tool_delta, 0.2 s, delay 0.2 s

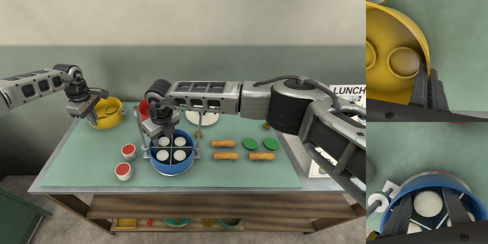R -72 453 349, -7 100 7, 72 0 69, 45. L -355 463 448, 0 100 0, -18 0 -98, 3. Base. Head 0 46. Camera 517, 0 72 69, 100 0 0

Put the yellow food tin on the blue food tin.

R506500436 L532514446500500498497 B500500500
